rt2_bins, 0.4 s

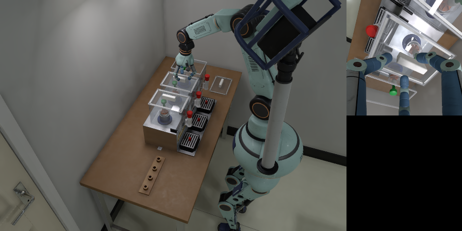R 433 -155 1072, 6 0 -100, 100 0 6, 50, tips 0 -33 147, 29 17 146, -29 17 146. Base. Camera 21 1034 2078, 26 -64 -72, -94 -35 -2

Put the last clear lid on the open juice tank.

0 116 94 159 129 131 91 183 128 129 128 127 127 128 129 127 128 128 128 128
